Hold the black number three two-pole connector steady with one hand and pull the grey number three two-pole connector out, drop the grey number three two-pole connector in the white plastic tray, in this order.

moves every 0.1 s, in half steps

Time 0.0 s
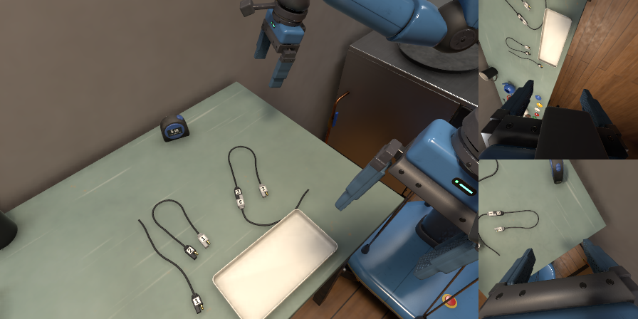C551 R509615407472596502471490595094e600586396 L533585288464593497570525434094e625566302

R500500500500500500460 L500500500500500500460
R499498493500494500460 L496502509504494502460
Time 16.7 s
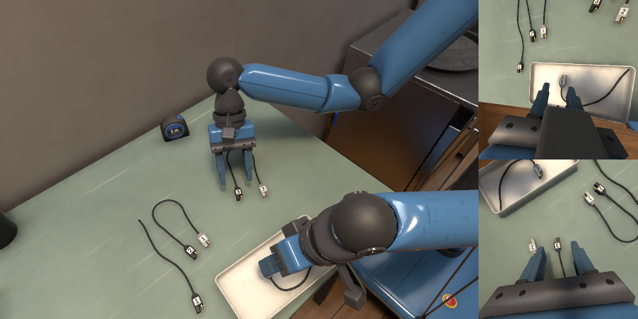C551 R489648353502591458402493481056e564617389 L507642302456589510582535545042e612597305

R492444518515506529537 L517434492491498500540
R491448516515506529500 L511456494494498499537
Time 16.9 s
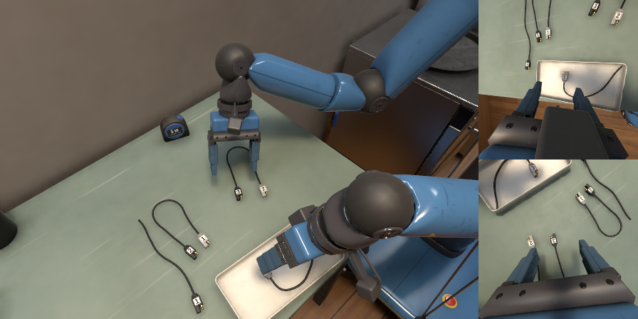C551 R488641355491592463403483482085e566618388 L509634301456589507582537544071e613598305

R492462512512504521500 L505478498
R494474508507504514500
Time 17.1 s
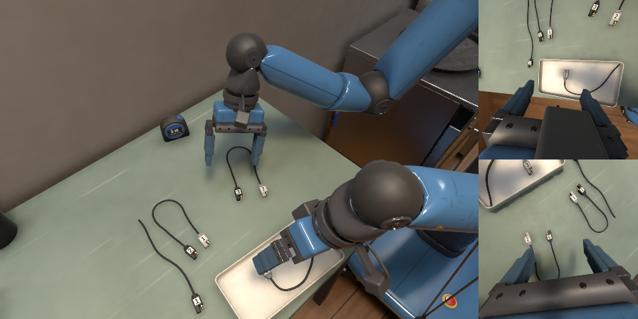C551 R487636357482593468405475483093e568619388 L510632301456590506582537544094e613598306

R498488505504502506500
R499496502
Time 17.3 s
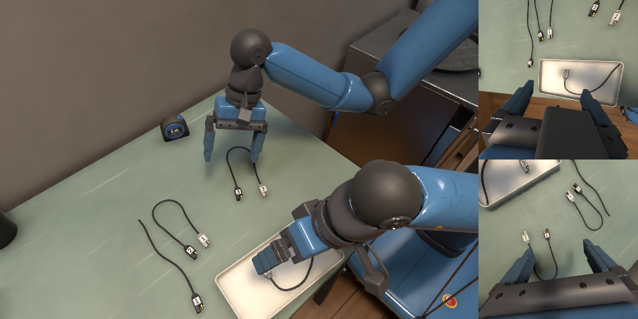C551 R487635358479593469405473484093e569619388 L510632301456590506582537544094e613598306

hold
hold
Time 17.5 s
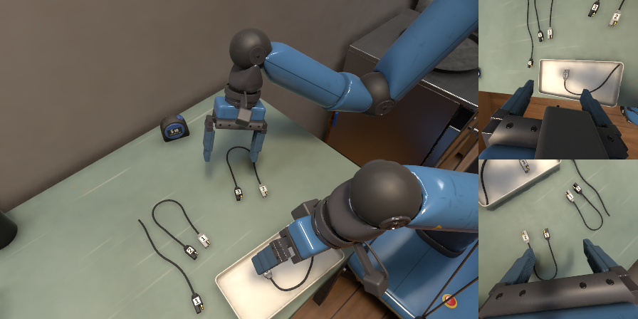C551 R487635357479593470405473484093e568619387 L510632301456590506582537544094e612598306

hold
hold
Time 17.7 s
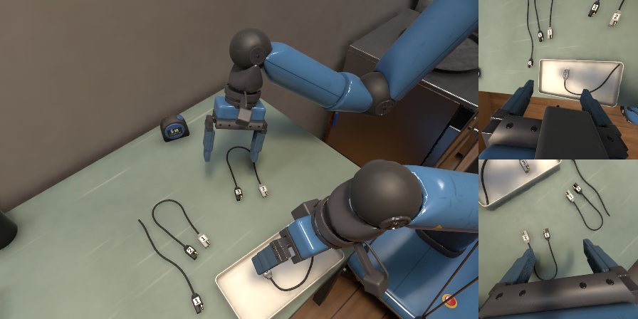C551 R487635357479593469405473484093e568619387 L510632301456590506582537544094e612598306

hold
hold
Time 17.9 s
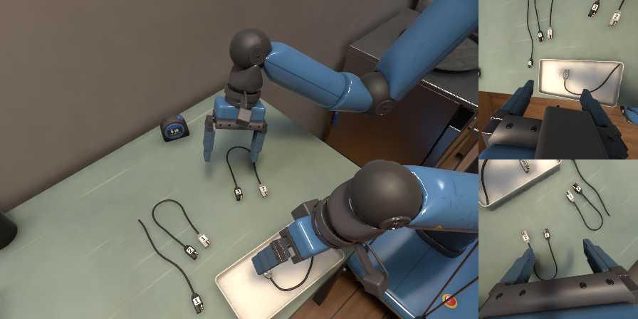C551 R487635357479593469405473484093e568619387 L510632301456590506582537544094e612598306

hold
hold
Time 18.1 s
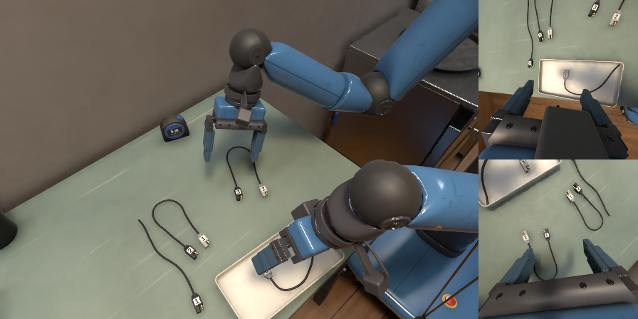C551 R487635357479593469405473484093e568619387 L510632301456590506582537544094e612598306

done
